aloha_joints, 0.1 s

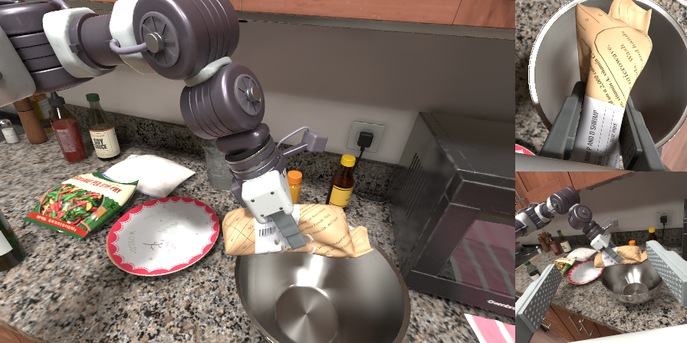R joints 35 60 -3 144 -44 9 -78, 407 -95 382, 37 93 -7, 93 -37 -2, 104. L joints 95 52 -84 114 -72 -7 -62, 559 206 174, 40 -27 -88, -55 -84 0, 34. Torso joints 796. Camera 336 12 464, 50 69 -53, 83 -56 5
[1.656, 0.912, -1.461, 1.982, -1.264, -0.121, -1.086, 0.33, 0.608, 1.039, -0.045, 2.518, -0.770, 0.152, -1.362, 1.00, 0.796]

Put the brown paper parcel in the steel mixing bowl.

[1.628, 0.808, -1.473, 1.955, -1.263, -0.210, -0.980, 0.32, 0.609, 1.039, -0.045, 2.521, -0.770, 0.150, -1.360, 1.00, 0.796]
